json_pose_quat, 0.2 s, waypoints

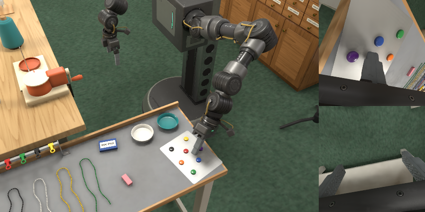R 483 95 45, 0 0 -100, 0 100 0, 110. L 410 765 15, 54 21 -81, 75 30 58, 0. Camera 830 1289 946, -32 -62 -72, -89 46 0
{"right": {"position": [0.483, 0.095, 0.045], "rotation": [0.001, 0.001, -1.000, 0.000], "gripper": 0.110}, "left": {"position": [0.410, 0.765, 0.015], "rotation": [0.173, 0.534, 0.788, 0.254], "gripper": 0.000}}

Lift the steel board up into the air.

{"right": {"position": [0.483, 0.096, 0.045], "rotation": [0.000, 0.001, -1.000, 0.000]}, "left": {"position": [0.374, 0.766, 0.009], "rotation": [0.167, 0.534, 0.791, 0.246]}}
